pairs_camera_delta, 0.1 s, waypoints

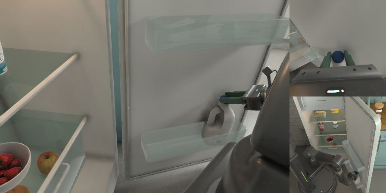R 305 4 754, -72 3 69, 63 -40 67, 41. Camera 469, 3 -84 -54

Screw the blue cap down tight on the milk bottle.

position x=-1 y=+1 z=+0 rotation rx=-0.8 ry=+19.9 rz=+12.8 grip=-3
